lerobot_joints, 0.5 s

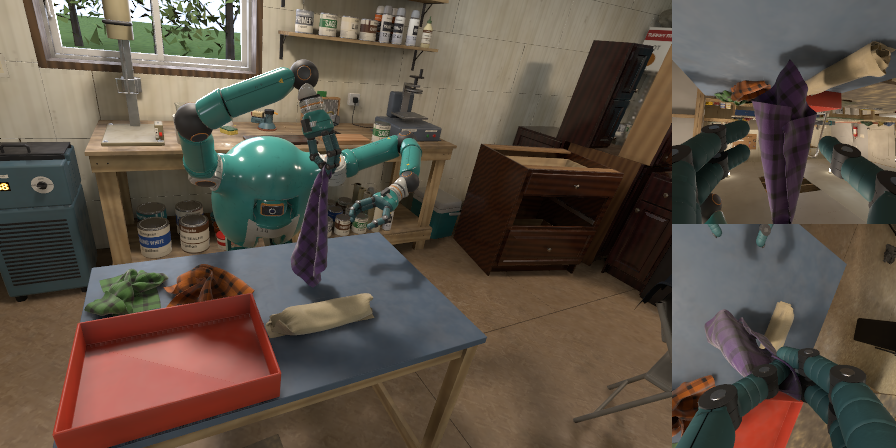R joints 160 46 -74 78 110 -96 46, 501 29 374, 36 22 -91, 81 40 42, 0, tips 0 -3 145, 12 2 146, -12 3 147. L joints 100 120 -72 130 -6 35 9, 437 195 173, 30 -87 -38, 95 32 1, 60, tips 0 39 145, 12 -38 147, -12 -37 146. Torso joints 324. Base. Camera 1330 -352 689, -79 40 -46, 40 91 11
{"right_j1.pos": 159.7, "right_j2.pos": 46.4, "right_j3.pos": -73.7, "right_j4.pos": 78.1, "right_j5.pos": 110.1, "right_j6.pos": -95.6, "right_j7.pos": 45.8, "right_grip.pos": 0, "right_thumb_x.pos": 0.0, "right_thumb_y.pos": -2.6, "right_thumb_z.pos": 145.4, "right_index_x.pos": 11.5, "right_index_y.pos": 2.0, "right_index_z.pos": 146.1, "right_middle_x.pos": -11.5, "right_middle_y.pos": 3.0, "right_middle_z.pos": 147.0, "left_j1.pos": 99.9, "left_j2.pos": 120.0, "left_j3.pos": -72.2, "left_j4.pos": 130.0, "left_j5.pos": -6.5, "left_j6.pos": 35.4, "left_j7.pos": 8.7, "left_grip.pos": 47, "left_thumb_x.pos": 0.0, "left_thumb_y.pos": 39.1, "left_thumb_z.pos": 145.4, "left_index_x.pos": 11.5, "left_index_y.pos": -37.6, "left_index_z.pos": 146.5, "left_middle_x.pos": -11.5, "left_middle_y.pos": -37.4, "left_middle_z.pos": 146.3, "t1.pos": 323.9, "forward.pos": 0.0, "left.pos": 0.0, "turn_left.pos": 0.0}

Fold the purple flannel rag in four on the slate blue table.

{"right_j1.pos": 159.7, "right_j2.pos": 46.4, "right_j3.pos": -73.7, "right_j4.pos": 78.1, "right_j5.pos": 110.1, "right_j6.pos": -95.6, "right_j7.pos": 45.9, "right_grip.pos": 0, "right_thumb_x.pos": 0.0, "right_thumb_y.pos": 19.2, "right_thumb_z.pos": 132.1, "right_index_x.pos": 11.5, "right_index_y.pos": -13.9, "right_index_z.pos": 137.1, "right_middle_x.pos": -11.5, "right_middle_y.pos": -13.7, "right_middle_z.pos": 137.2, "left_j1.pos": 99.2, "left_j2.pos": 118.3, "left_j3.pos": -70.4, "left_j4.pos": 132.3, "left_j5.pos": -8.0, "left_j6.pos": 29.8, "left_j7.pos": 12.0, "left_grip.pos": 42, "left_thumb_x.pos": 0.0, "left_thumb_y.pos": 34.9, "left_thumb_z.pos": 145.4, "left_index_x.pos": 11.5, "left_index_y.pos": -33.8, "left_index_z.pos": 146.5, "left_middle_x.pos": -11.5, "left_middle_y.pos": -34.2, "left_middle_z.pos": 146.3, "t1.pos": 323.9, "forward.pos": -0.1, "left.pos": 0.0, "turn_left.pos": 0.0}
